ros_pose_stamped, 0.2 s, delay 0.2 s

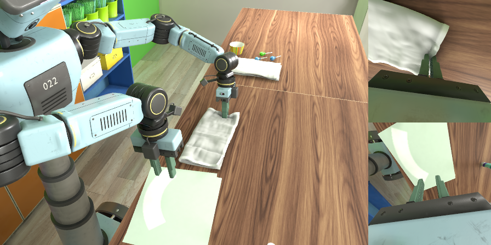R 456 -12 158, 14 2 -99, 99 10 14, 30. L 439 478 16, 10 -16 -98, -10 98 -17, 6. Camera 757 -472 718, -37 71 -60, 89 45 -2
right_pose: {position: {x: 0.4559, y: -0.0116, z: 0.1582}, orientation: {x: 0.670, y: 0.739, z: 0.057, w: 0.044}}
right_gripper: {position: 0.0300}
left_pose: {position: {x: 0.4393, y: 0.4784, z: 0.0157}, orientation: {x: -0.054, y: 0.994, z: -0.082, w: 0.046}}
left_gripper: {position: 0.0056}

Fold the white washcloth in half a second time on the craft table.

right_pose: {position: {x: 0.4561, y: -0.0110, z: 0.1581}, orientation: {x: 0.670, y: 0.739, z: 0.056, w: 0.044}}
left_pose: {position: {x: 0.4419, y: 0.4588, z: 0.0571}, orientation: {x: -0.057, y: 0.997, z: -0.036, w: 0.045}}
left_gripper: {position: 0.0001}
